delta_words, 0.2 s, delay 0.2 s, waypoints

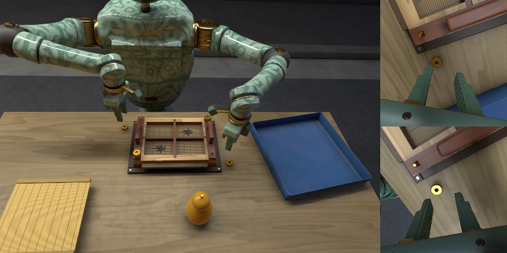R -217 691 640, 1 100 -1, -20 -1 -98, 34. L 179 691 524, -1 100 -1, 50 1 87, 34. Base. Camera 800, 4 76 65, 100 -5 0

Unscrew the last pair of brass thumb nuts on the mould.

R right 30 up 22 near 64 tipaway 1 cw 44 L left 29 up 21 away 63 cw 40 B500500500
